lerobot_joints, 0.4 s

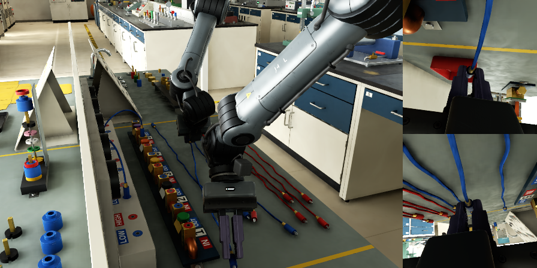R joints 14 6 -64 51 -50 -94 25, 233 -179 38, -8 -69 -72, 99 -12 1, 11. L joints 21 35 -82 71 -19 -79 -14, 319 365 50, 19 67 -72, -97 26 -1, 11. Torso joints 737. Base. Camera 535 837 493, -29 -87 -39, -95 32 0
{"right_j1.pos": 13.9, "right_j2.pos": 5.6, "right_j3.pos": -63.7, "right_j4.pos": 50.7, "right_j5.pos": -49.6, "right_j6.pos": -94.2, "right_j7.pos": 24.9, "right_grip.pos": 12, "left_j1.pos": 21.0, "left_j2.pos": 34.6, "left_j3.pos": -81.6, "left_j4.pos": 71.2, "left_j5.pos": -19.0, "left_j6.pos": -78.9, "left_j7.pos": -14.2, "left_grip.pos": 12, "t1.pos": 737.0, "forward.pos": 0.0, "left.pos": 0.0, "turn_left.pos": 0.0}

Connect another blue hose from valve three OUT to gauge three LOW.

{"right_j1.pos": 5.2, "right_j2.pos": 13.3, "right_j3.pos": -43.7, "right_j4.pos": 75.5, "right_j5.pos": -58.5, "right_j6.pos": -102.3, "right_j7.pos": 25.3, "right_grip.pos": 1, "left_j1.pos": 10.4, "left_j2.pos": 42.7, "left_j3.pos": -61.3, "left_j4.pos": 90.8, "left_j5.pos": -25.4, "left_j6.pos": -81.7, "left_j7.pos": -12.7, "left_grip.pos": 0, "t1.pos": 737.0, "forward.pos": 0.1, "left.pos": 0.0, "turn_left.pos": 0.0}
